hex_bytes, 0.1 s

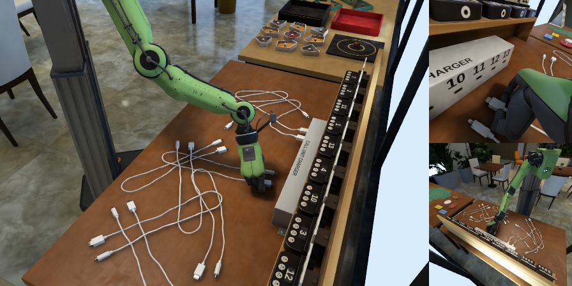R 148 737 672, 32 95 3, -9 6 -99, 5, tips 18 32 106, 18 61 108, 7 44 63, -10 41 57. Base. Camera 1536, 0 65 76, 100 -1 0

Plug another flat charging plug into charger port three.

80E7F97A27E37FF7F8FFF800800800800800800800800800800800800800800800
